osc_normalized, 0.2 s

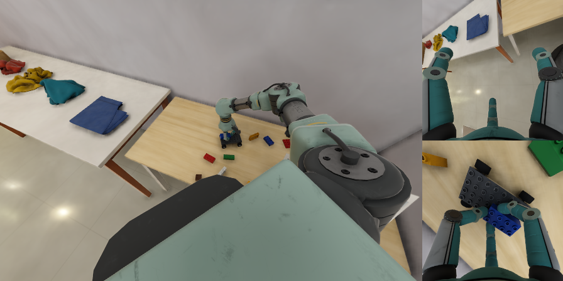R 482 -411 49, -7 -18 -98, 38 90 -19, 24, tips 0 -18 144, 21 6 143, -20 6 143. L 344 467 495, 66 -35 -66, -56 -82 -12, 142, tips 0 82 147, 71 -41 147, -71 -41 147. Base. Head -32 55. Camera 80 -33 757, 49 -31 -82, -53 -85 0

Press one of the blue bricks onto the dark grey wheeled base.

[-0.001, 0.001, 0.012, 0.000, 0.000, 0.000, 0.87, 0.000, 0.000, 0.000, 0.000, 0.000, 0.000, 0.000, 0.000, 0.000, -0.002, 0.001, 0.001, 0.000, 0.000, 0.000, -1.00, 0.000, 0.000, 0.000, 0.000, 0.000, 0.000, 0.000, 0.000, 0.000, 0.000, 0.000, 0.000, 0.000, 0.000]
